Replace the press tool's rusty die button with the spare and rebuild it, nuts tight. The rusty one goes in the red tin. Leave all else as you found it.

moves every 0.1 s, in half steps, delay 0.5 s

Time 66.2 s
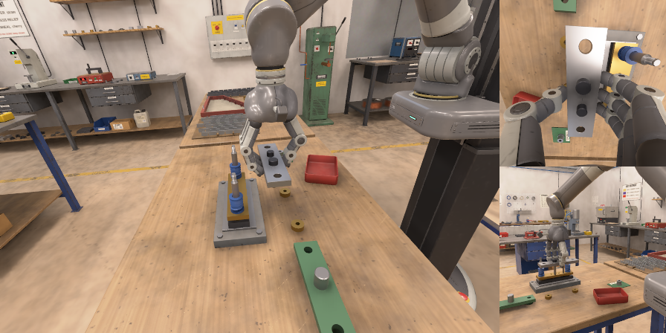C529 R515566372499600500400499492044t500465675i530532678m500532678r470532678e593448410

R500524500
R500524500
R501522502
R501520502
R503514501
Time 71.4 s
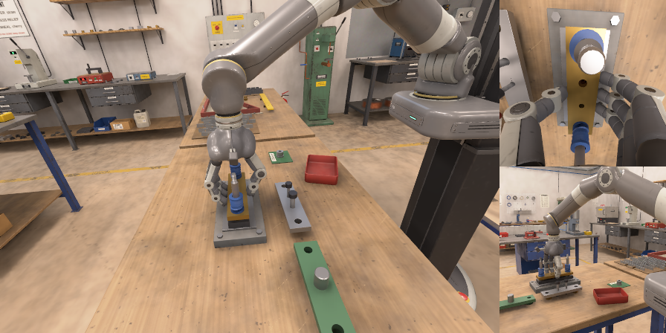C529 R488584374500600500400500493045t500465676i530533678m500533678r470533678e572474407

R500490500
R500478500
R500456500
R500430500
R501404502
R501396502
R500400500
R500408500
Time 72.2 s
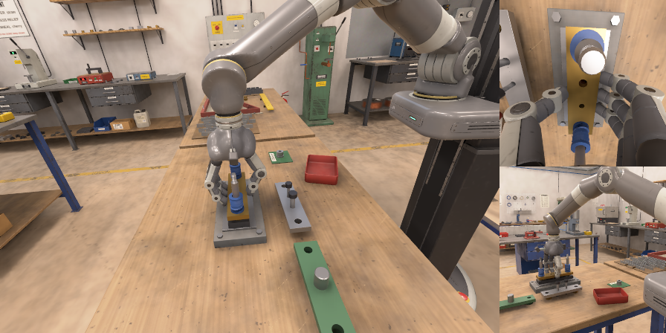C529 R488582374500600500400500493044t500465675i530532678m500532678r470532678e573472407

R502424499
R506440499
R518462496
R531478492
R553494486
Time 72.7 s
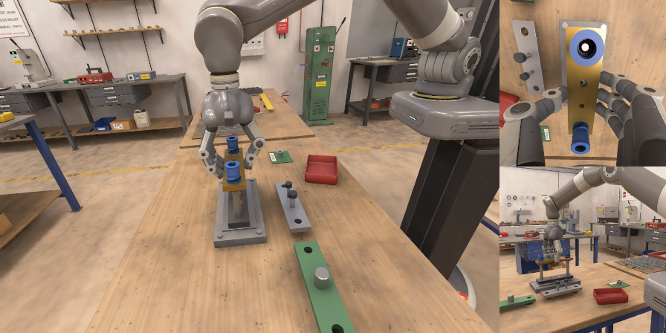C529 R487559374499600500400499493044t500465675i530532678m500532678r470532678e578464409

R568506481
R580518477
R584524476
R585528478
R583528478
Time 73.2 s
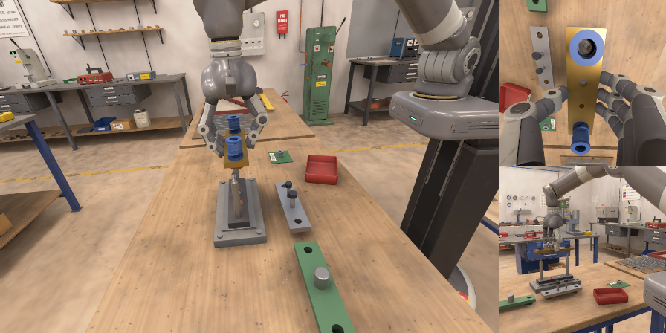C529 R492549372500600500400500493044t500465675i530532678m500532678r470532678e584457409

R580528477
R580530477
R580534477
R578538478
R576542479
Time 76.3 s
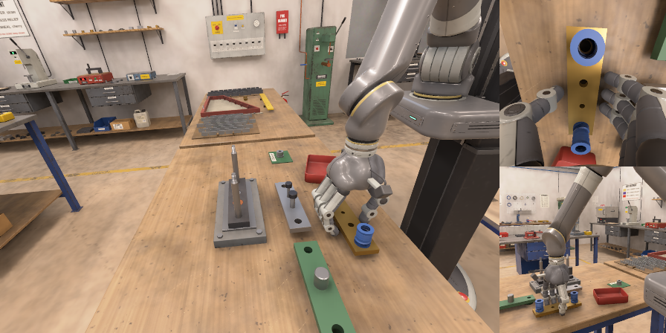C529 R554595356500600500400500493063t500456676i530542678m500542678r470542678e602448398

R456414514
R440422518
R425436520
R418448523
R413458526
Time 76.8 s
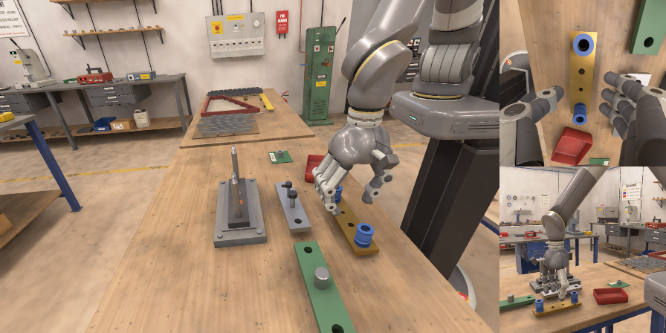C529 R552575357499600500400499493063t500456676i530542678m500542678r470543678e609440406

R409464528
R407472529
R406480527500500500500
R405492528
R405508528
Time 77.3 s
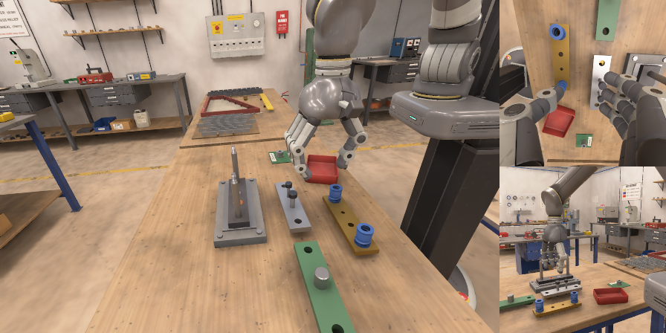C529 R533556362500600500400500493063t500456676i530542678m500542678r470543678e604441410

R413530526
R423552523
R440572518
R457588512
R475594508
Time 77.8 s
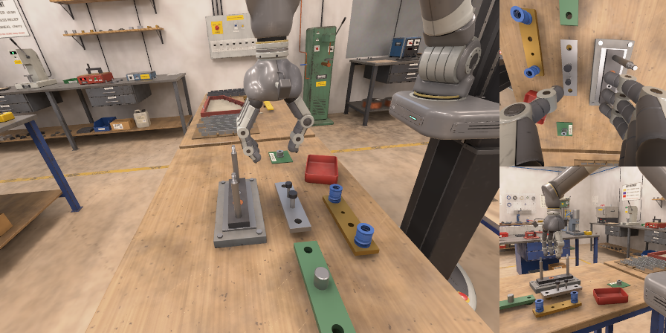C529 R506551369501600500400501493063t500456676i530542678m500542678r470543678e589452409

R486594502
R496582500
R500564500
R503542501
R502524499
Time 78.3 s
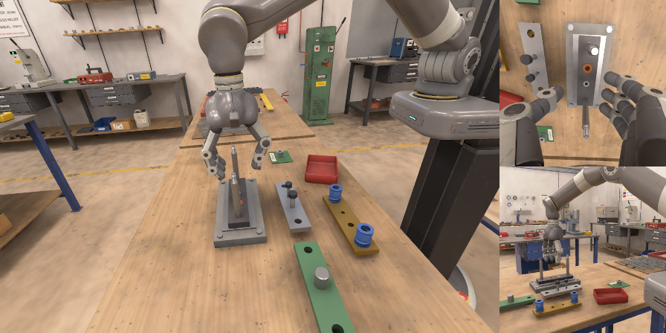C529 R489569374501600501400501493063t500456676i530543678m500543678r470543678e574469408

R500510500
hold
hold
Rt500504500i500496500m500496500r500496500
Rt500512500i500488500m500488500r500488500
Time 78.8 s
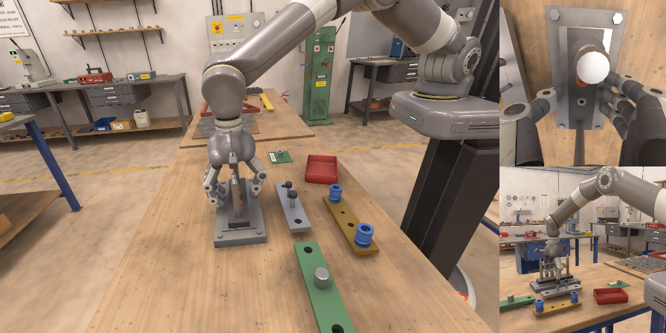C529 R488587374500600500400500493063t500456676i530543678m500543678r470543678e571476407

Ri500488500m500488500r500488500
Rt500512500i500488500m500488500r500488500
Rt500502500i500500499m500500499r500500499
Rt500513496i500495498m500495498r500495498
Rt500525491i500489496m500489496r500489496
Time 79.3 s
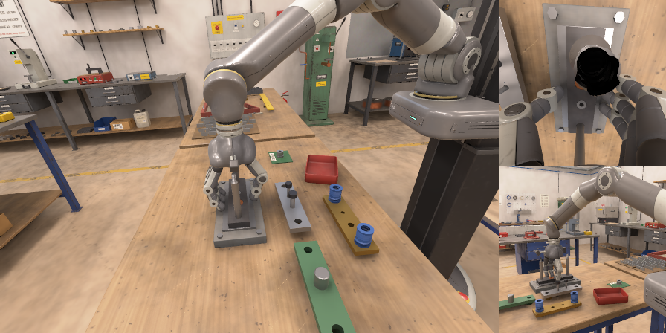C529 R488588374500600500400500493056t500459676i530539678m500539678r470539678e571476407

Rt500531488i500485496m500484496r500485496
Rt500529489r500485496
Rt500531489i500483496m500482496r500483496
hold
hold
R500488500
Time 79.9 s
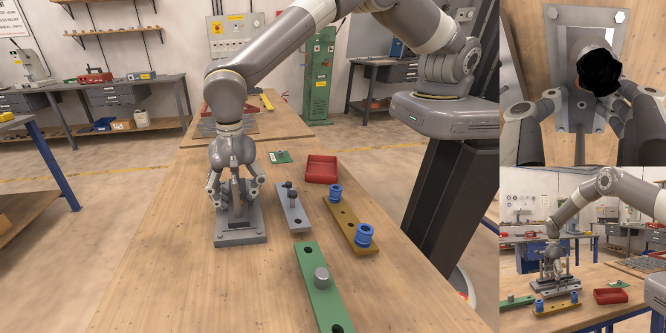C529 R488588374500600500400500493044t500465675i530533678m500533678r470533678e571476407

R500478500
R497454499
R500430500
R500412500
R500394500
R500390500
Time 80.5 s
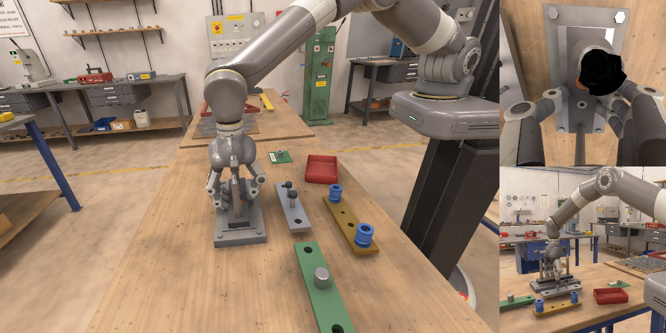C529 R488587374500600500400500493044t500466675i530533678m500533678r470533678e571475407

R500394500
R501406502
R500418504
R501436515
R499454531
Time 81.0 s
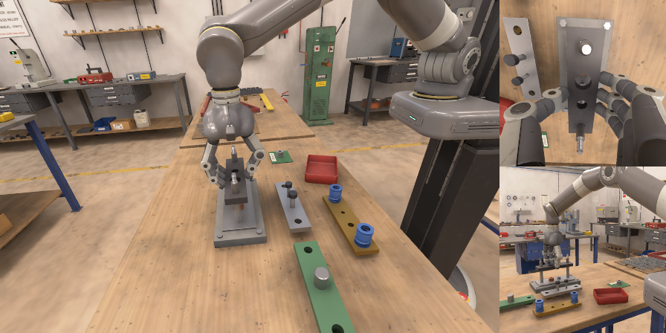C529 R488565374500600500400500493044t500465676i530532678m500532678r470532678e576467409

R497468555
R498476574
R499482587
R497486592
R495494593
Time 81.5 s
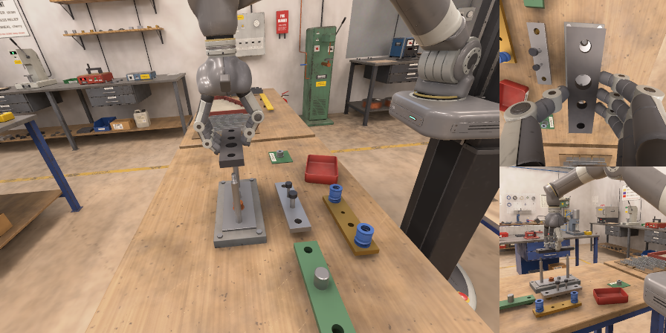C529 R487546377500600500400500493044t500465676i530532678m500532678r470532678e579461411

R496500595
R497508592
R498516589
R498530585
R497542579
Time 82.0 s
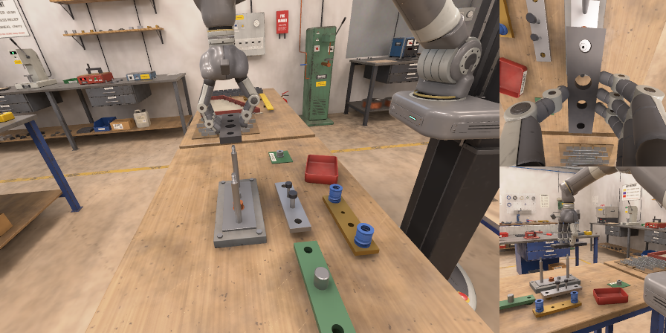C529 R485544401500600500400500493044t500465676i530532678m500532678r470532678e580456422

R499556569
R499564558
R499572545
R499578536e475528508
R500582524
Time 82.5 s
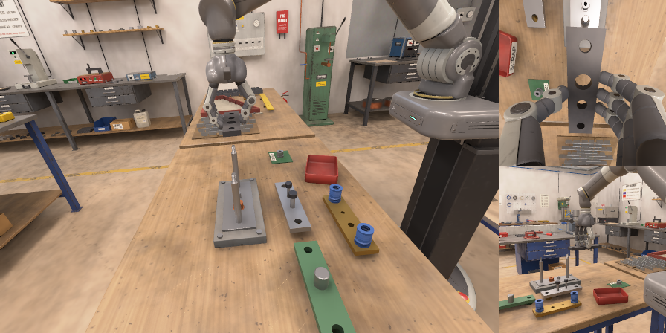C529 R484552425500600500400500493044t500465676i530532678m500532678r470532678e579455432

R501580515
R502576508
R502568504
R501550502
R503532501
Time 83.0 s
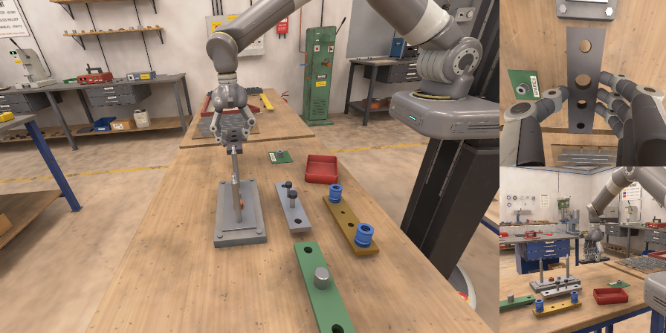C529 R483575438500600500400500493044t500465676i530532678m500532678r470533678e572463436

R502514499
R502510499t500524493i500487497m500487497r500487497
R500504500t500508498i500496499m500496499r500496499
Rt500499500i500501500m500501500r500501500
Rt500498500i500502500m500502500r500502500
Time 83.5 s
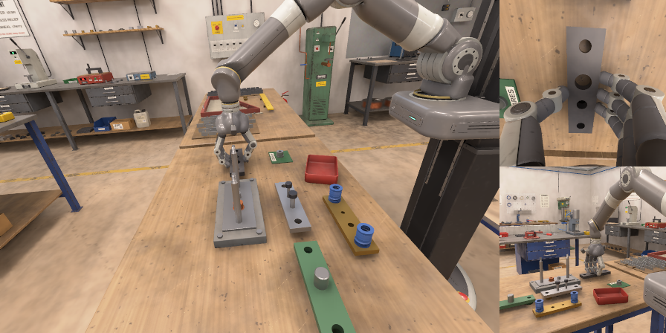C529 R483594439500600500400500493044t500465676i530532678m500532678r470533678e566471437

Rt500497500i500503500m500503500r500503500
Rt500497500i500504500m500504500r500504500
Rt500492500i500508500m500508500r500508500
Rt500493500m500508500
Rt500495500m500508500
hold
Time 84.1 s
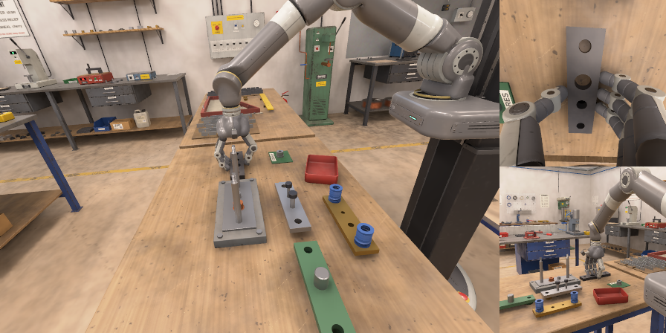C529 R483595439500600500400500493049t500462676i530535678m500535678r470535678e566472437

hold
hold
R500482500
R500466500m500501500
R500458500m500499500
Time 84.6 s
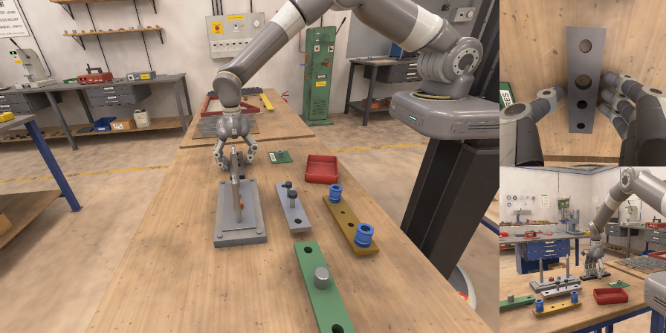C529 R483595439500600500400500493065t500456676i530542678m500544678r470542678e566472437

R500462500m500498500
R500478500
R502494499m500498500
hold
hold
hold
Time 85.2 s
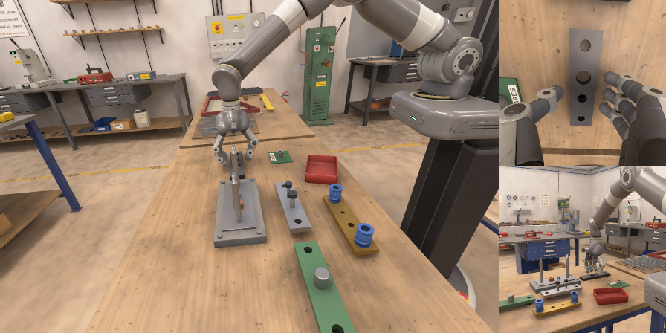C529 R483588439500600500400500493066t500455676i530542678m500545678r470542678e568468437

Rt500493503i500511502m500507502r500511502
Rt500477505i500535501m500522504r500535501
Rt500462503i500562491m500537502r500562491
Rt500460498i500565480m500536498r500564480
Rt500473496i500546478m500526496r500546478
Rt500485496i500522486
Rt500494497i500509493m500506498r500511492
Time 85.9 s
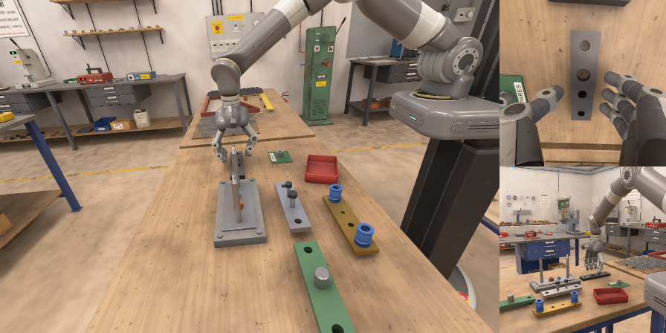C529 R483586439500600500400500493072t500452677i530549680m500547680r470549680e569468436

Ri500504497r500504497
R500498500t500503499i500502498m500497500r500502499
R500490500t500511500m500488500
R500482500t500511500
R501474497t500510499m500490499
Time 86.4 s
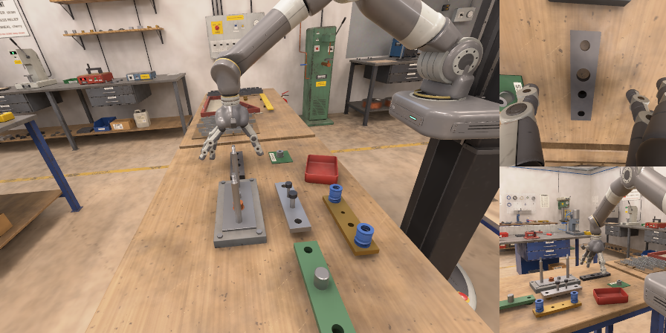C529 R483586439500600500400500493152t500409677i530622659m500589679r470621659e569468436

R500470496500502500500t500508499m500490499
R500460491499504498500t500507500m500489500
R501452484499504498500t500506500m500488500
R502448477500506500500t500507500m500488500
R501450471500508500500t500507500m500488500
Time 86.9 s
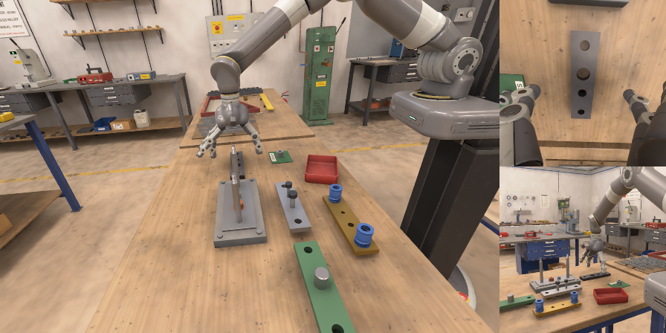C529 R483584439500600500400500493136t500419677i530624657m500578679r470625657e570466436

R501452464500510500500t500508499m500488500
R503456463500510500500t500508499m500488500
R504460456500512500500t500509500m500488500
R501464451502514499500t500509500m500488500
R501470446501516497500t500510500m500488500
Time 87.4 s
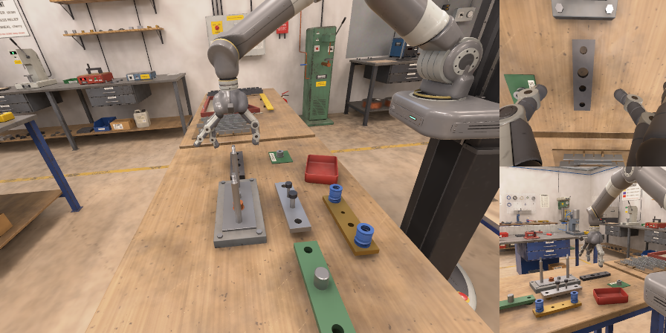C529 R484571434500600500400500498109t500429676i530625657m500561678r470625657e574461434

R502472444499516498500t500510500m500488500
R503474445500516500500t500509500m500488500
R502476444500516500500t500511500m500495500
R503482441500516500500t500512500m500495500
R503484441500516500500t500512500
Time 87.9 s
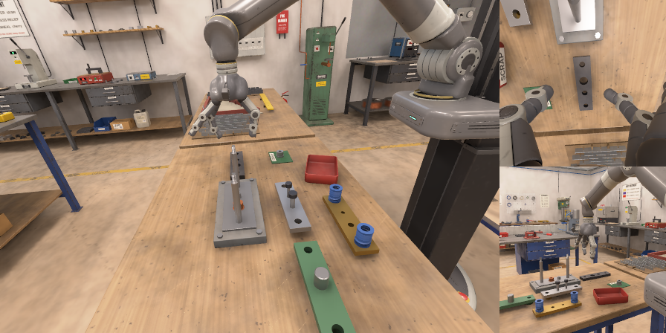C529 R484560422500600500400500510080t500440676i530625657m500543678r470625657e577458427

R503484441500516500500t500512500
R503486441500516500500t500504500
R503494441500516500500t500503499i500498502m500494499r500498502
R503502441500516500500t500504500i500500501m500499500r500499500
R503506441498516501500t500505500m500501500
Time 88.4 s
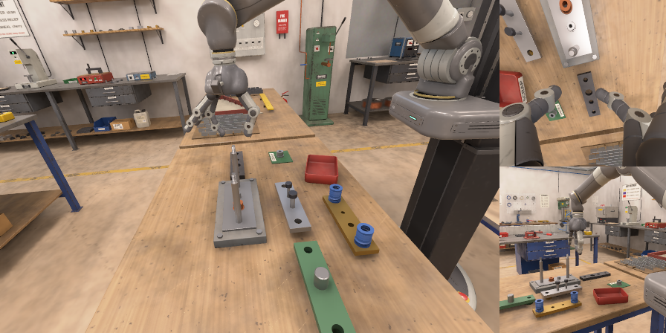C529 R485554406500600500403500526053t500455676i530625657m500531678r470625657e579458420

R503510441498516501500t500505500r500501499
R503518445500516500500t500501500m500498500r500503497
R502530448500514500500t500502500i500501499m500501500r500505496
R501538455500512500500r500505496
R503544463500512500500i500502498r500504496
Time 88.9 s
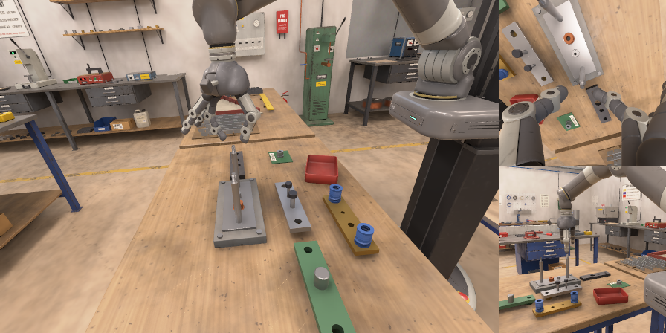C529 R486552389500600500409500541040t500464676i530625657m500527678r470623659e580460412

R502548468498510501500r500501499
R502552472498506501500r500501499
R502556481500504500500r500503497
R499558489500504500500r500503497
R498554492
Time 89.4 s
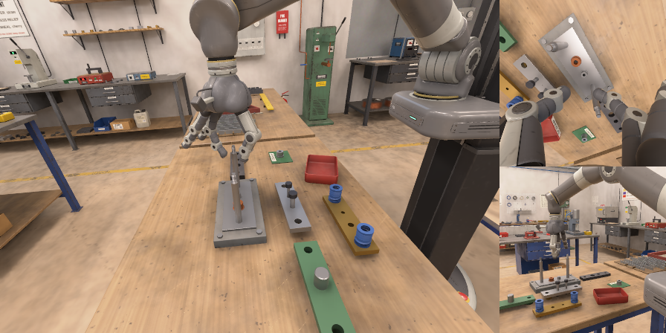C529 R487559375501600501416500554038t500468676i530623659m500529678r470624657e578467404

R501550493
R503544496
R500536500
R501528502
R501522502
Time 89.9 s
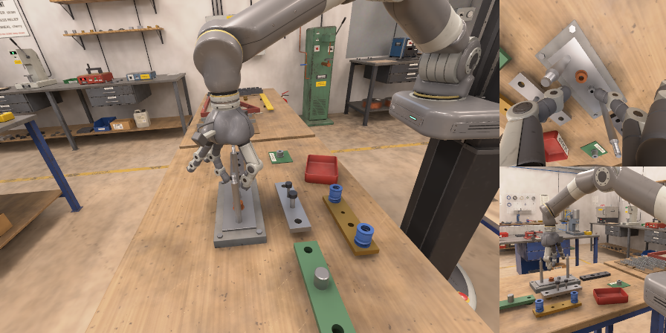C529 R488575369501600500419501558038t500468676i530623659m500530678r470623659e575474400

R500516500
R500512500
R500506500
hold
Rt500504500i500502498m500496500r500502498
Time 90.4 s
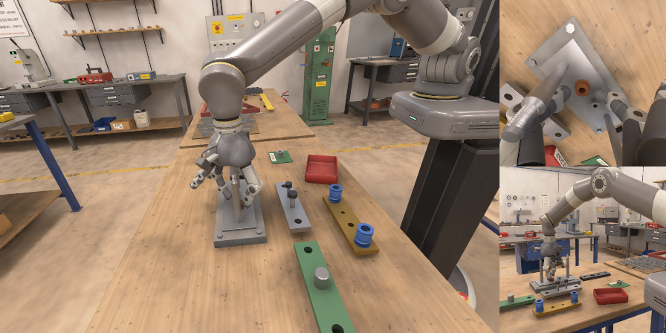C529 R488585369501600500419501558038t500468676i530623659m500530678r470623659e573478399

Rt500512500m500488500
R500500500500502500500t500512500
Rt500502499m500497499
Rt500503498i500501499m500494497r500501499
Rt500506497i500497503m500489495r500497503
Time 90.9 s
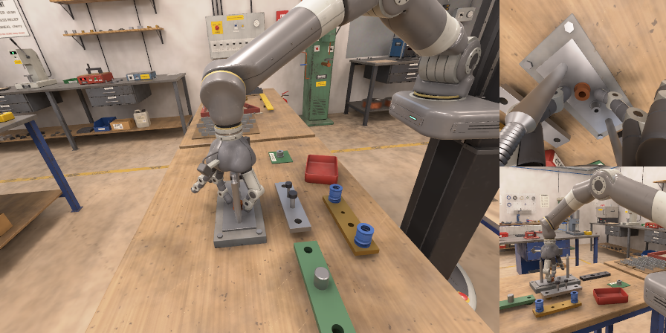C529 R488588369501600500419500558037t500469676i530623659m500529678r470622659e573479399

Rt500508497i500493506m500488496r500493506
Ri500491507r500492506
Ri500492506r500492506
Ri500494505r500493505
Ri500495503r500493504
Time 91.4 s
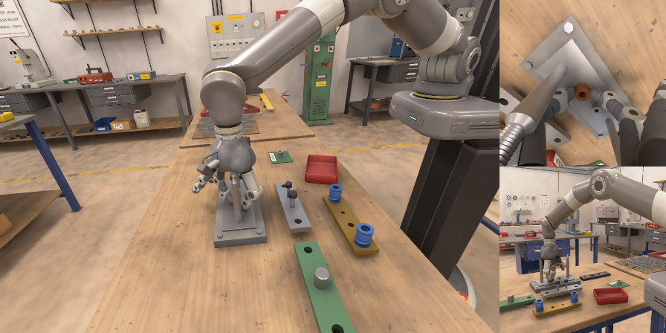C529 R488588368501600500419500559021t500476675i530620661m500520677r470620661e573479399

R501496502
R501486502r500496502
R500470500r500494504
R500444500r500493504
R500418500
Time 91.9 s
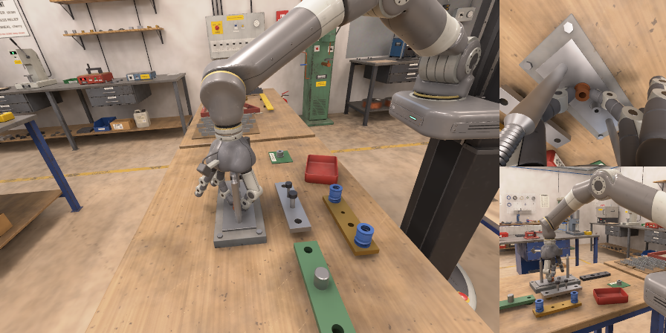C529 R488588368501600500419500559020t500476675i530610669m500520677r470609670e573479399

R501404502r500499500
R506402504r500499500
R520416515500506500500r500498501
R537434527500512500500
R560458542500518500500r500497501
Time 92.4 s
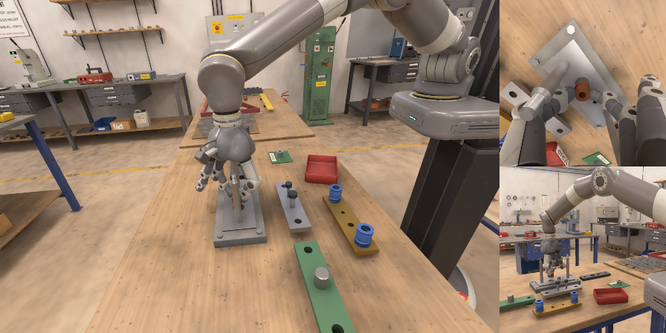C529 R488576369500600500419500559020t500476675i530602674m500520677r470599675e575473400

R575478555501522497500
R584496560501524497500
R586510559502526499500r500499500
R586520559502526499500
R583524558499524498500
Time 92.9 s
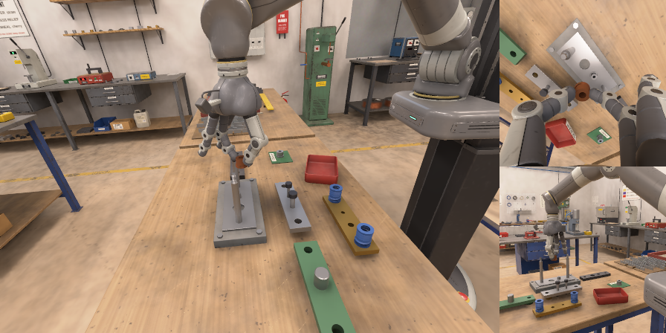C529 R496556375499600500425500566020t500476675i530602674m500520677r470597676e586457405

R581528559499524498500
R581532559501524497500
R580534557502524499500
R579536555502524499500
R579536555502522499500
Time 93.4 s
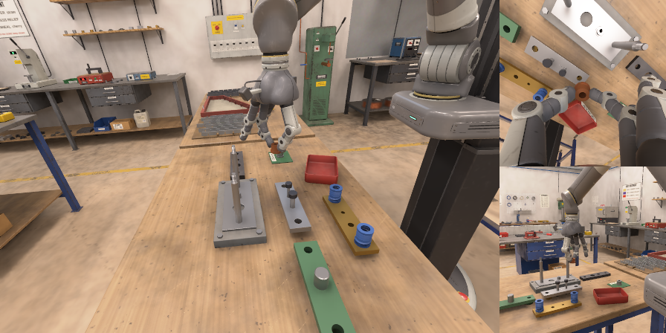C529 R519559392500600499443500582020t500476675i530602674m500520677r470595676e603441413

R577538554502522499500
R571538551499522498500
R561538544499518498500
R541532529502512499500
R519526513502506499500
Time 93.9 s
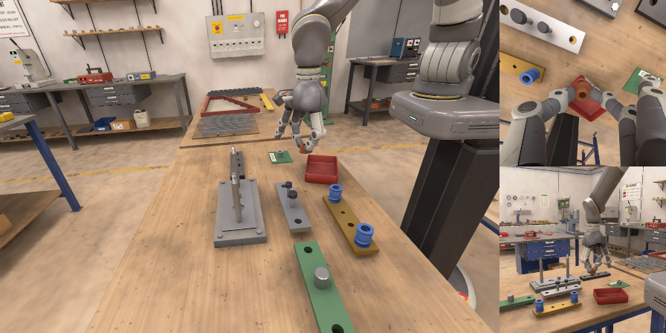C529 R541569408500600500463500593020t500476675i530602674m500520677r470595676e614433420

R506514504
hold
hold
hold
R499510498
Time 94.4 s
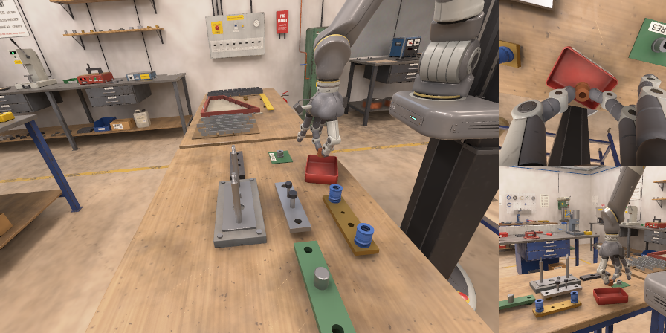C529 R555578418500600500477500597020t500476675i530602674m500520677r470595676e616432422

R500522500
R500538500
R500548500
R500544500
R500534500
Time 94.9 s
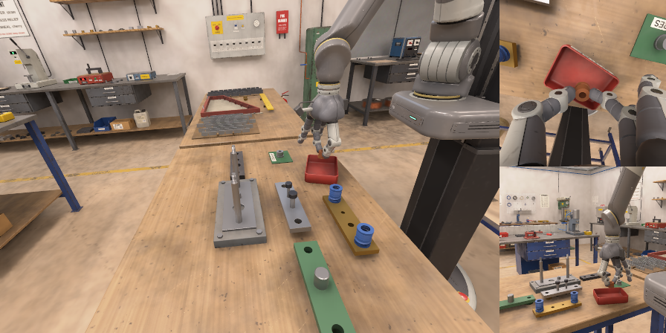C529 R555580418500600500477500597020t500476675i530602674m500520677r470595676e615432422

R501522502
R503514501t500506499i500505497m500492498
R500506500t500502499i500502499m500497499
Rt500499500i500501500m500501500
Rt500498500m500502500
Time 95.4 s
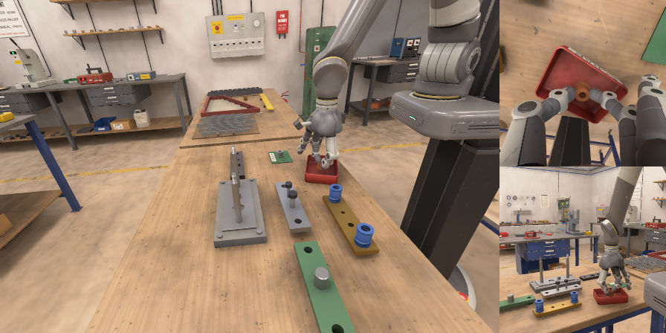C529 R555591418501600500477500597020t500476675i530602674m500520677r470595676e606437418

Rt500497500m500503500
Rt500496500i500498501m500504500
Rt500494500i500511493m500506500r500514493
Rt500496500i500514491r500517491
Ri500512492r500517490
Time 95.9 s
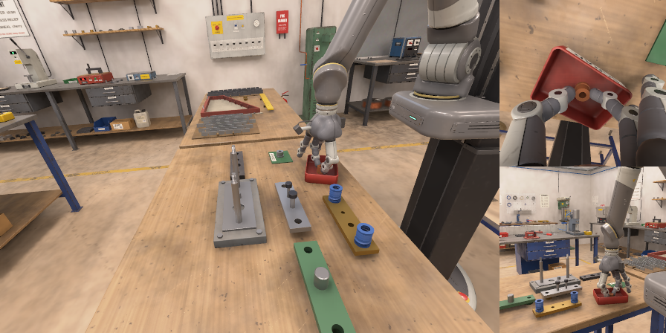C529 R555593418500600500477500597024t500475675i530602674m500522677r470595676e605438418

Rt500498501i500507495m500502501r500516489
Ri500505496r500513490
Ri500505496r500510492
Ri500505496
Ri500505496
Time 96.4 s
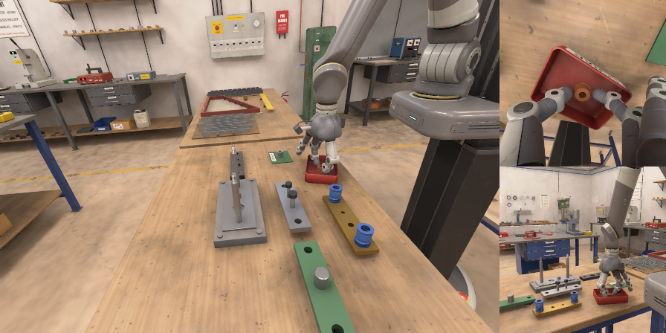C529 R555593418500600500477500597035t500470675i530613667m500528677r470610668e605438418

Ri500505495
R500498500i500505495
R500488500
R500474500i500503497
R498464505500498500500
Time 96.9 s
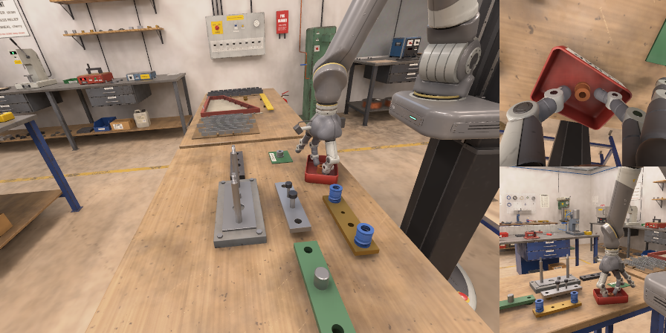C529 R555593418500600500477500597038t500468676i530620661m500529678r470624658e605438418

R491460513500496500500i500503497
R471468532500490500500i500506495
R454478553500484500500
R441490568500480500500i500505496
R438498574500478500500i500503497
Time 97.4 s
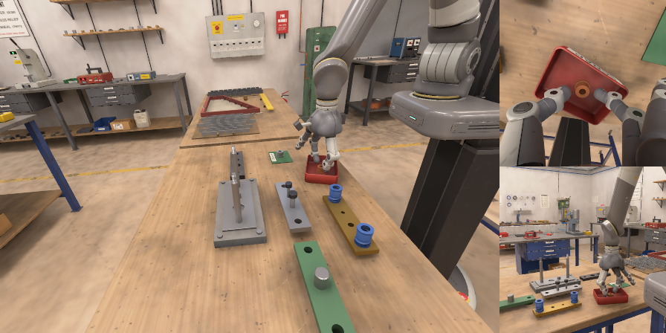C529 R555588419500600500476500597038t500468676i530619662m500529678r470624657e609436419

R438502574500478500500
R438504574500478500500
R442506569500480500500
R448506562500482500500e458524520
R463506544501486502500e471518514
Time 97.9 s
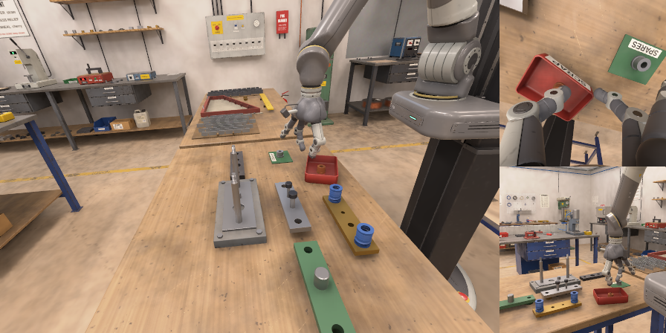C529 R542582433500600500461500592038t500468676i530623658m500529678r470624657e604437426

R477504526501492502500
R489500514
hold
hold
hold
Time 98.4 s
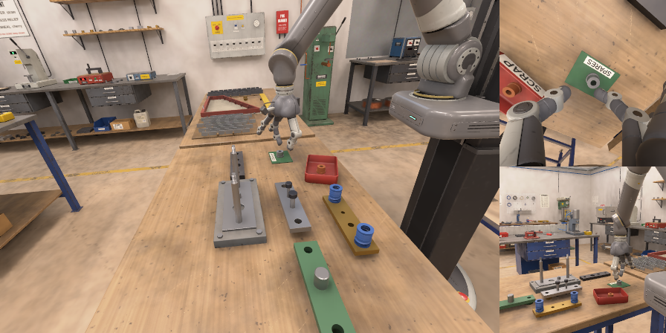C529 R527584450501600499445501584038t500468676i530625657m500529678r470624657e592443433

R498510501
R496520502
R496530502
R498536501
R500530500
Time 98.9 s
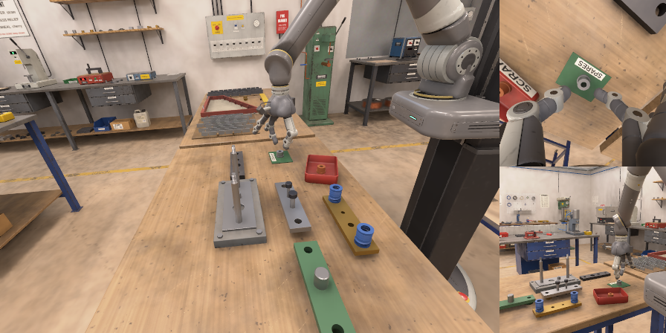C529 R525584452500600500444500583038t500468676i530625657m500529678r470624657e591444434

R500520500
hold
hold
hold
R500500500t500505500m500495500
